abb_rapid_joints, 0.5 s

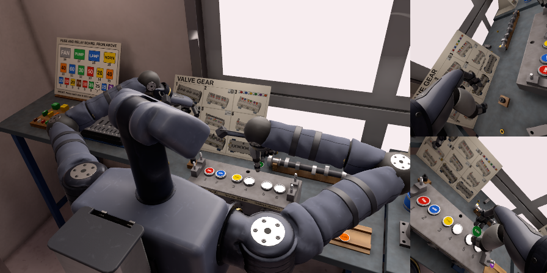R joints 96 41 -81 133 65 -92 81, 436 -88 196, 0 -1 -100, 99 16 0, 24, tips 15 27 124, 24 66 126, 6 67 125, -10 43 55, -22 42 51. L joints 87 59 -72 104 88 -68 5, 555 229 201, 0 1 -100, -78 63 1, 40, tips 14 -19 124, 24 -75 125, 6 -74 125, -10 -40 66, -21 -39 60. Torso joints 620. Base. Camera -323 -330 874, 71 39 -58, 43 -90 -8
T_ROB_R: MoveAbsJ [95.8,41.0,-80.5,132.7,65.5,-91.8,80.6], vmax, fine, tool0;
T_ROB_R: g_MoveTo 23.6;
T_ROB_R: Set_thumb [14.8,27.5,124.2];
T_ROB_R: Set_index [23.8,65.6,125.5];
T_ROB_R: Set_middle [6.5,66.5,124.6];
T_ROB_R: Set_ring [-10.0,43.3,55.5];
T_ROB_R: Set_little [-22.0,42.3,50.8];
T_ROB_L: MoveAbsJ [86.8,59.3,-72.2,103.7,88.3,-68.4,5.4], vmax, fine, tool0;
T_ROB_L: g_MoveTo 40.0;
T_ROB_L: Set_thumb [14.5,-19.5,123.8];
T_ROB_L: Set_index [23.8,-74.5,125.2];
T_ROB_L: Set_middle [6.4,-74.4,124.9];
T_ROB_L: Set_ring [-9.7,-40.3,66.1];
T_ROB_L: Set_little [-21.5,-39.2,59.8];
Set_torso [620.3];
Set_base [0.0,0.0,0.0];

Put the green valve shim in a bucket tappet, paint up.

T_ROB_R: MoveAbsJ [89.5,34.2,-86.5,130.8,54.7,-91.0,86.4], vmax, fine, tool0;
T_ROB_R: g_MoveTo 8.8;
T_ROB_R: Set_thumb [15.7,36.7,121.9];
T_ROB_R: Set_index [23.1,60.3,124.3];
T_ROB_R: Set_middle [6.4,63.0,123.2];
T_ROB_R: Set_ring [-10.3,42.8,55.6];
T_ROB_R: Set_little [-21.6,42.3,50.7];
T_ROB_L: MoveAbsJ [86.7,59.4,-72.1,103.6,88.5,-68.4,5.3], vmax, fine, tool0;
T_ROB_L: g_MoveTo 40.2;
T_ROB_L: Set_thumb [14.7,-19.7,123.8];
T_ROB_L: Set_index [23.8,-74.7,125.3];
T_ROB_L: Set_middle [6.3,-74.1,124.8];
T_ROB_L: Set_ring [-9.7,-40.4,66.2];
T_ROB_L: Set_little [-21.3,-39.2,59.8];
